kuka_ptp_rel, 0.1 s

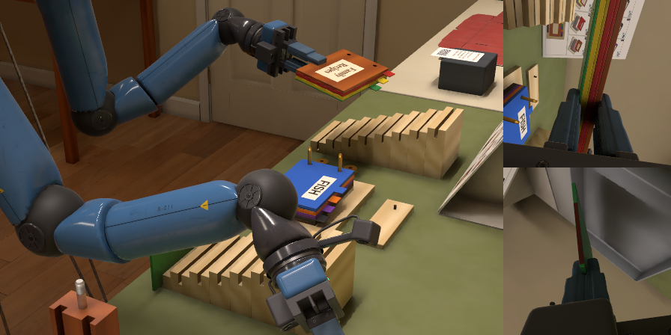R joints 9 24 89 -37 -68 159, 678 -440 930, 53 -65 -54, 7 67 -74, 3. L joints 37 1 121 67 -75 -142, 538 312 1013, 87 -46 -18, 17 -7 98, 19. Torso joints 616. Base. Camera 711 -1056 1476, -19 88 -44, 98 21 -1

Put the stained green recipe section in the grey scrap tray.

R: PTP_REL {A1 -0.02, A2 -0.06, A3 -0.71, A4 -0.20, A5 0.61, A6 0.51}
R: GRIP(0.4)
L: GRIP(0.5)
